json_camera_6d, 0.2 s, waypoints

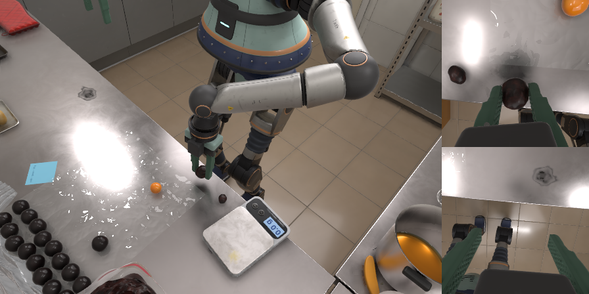R -322 -354 822, -4 64 77, -70 -57 44, 80. L -48 61 809, -7 67 74, -83 -45 33, 30. Camera 705, 4 -64 -77
{"right": {"position": [-0.322, -0.354, 0.822], "rotation": [-0.714, 0.521, -0.469, -0.700, -0.565, 0.437], "gripper": 0.080}, "left": {"position": [-0.048, 0.061, 0.809], "rotation": [-0.548, 0.590, -0.593, -0.833, -0.447, 0.325], "gripper": 0.030}}

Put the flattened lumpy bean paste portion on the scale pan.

{"right": {"position": [-0.322, -0.354, 0.822], "rotation": [-0.714, 0.521, -0.469, -0.700, -0.565, 0.437], "gripper": 0.080}, "left": {"position": [-0.032, 0.071, 0.767], "rotation": [-0.548, 0.591, -0.592, -0.834, -0.447, 0.325], "gripper": 0.030}}
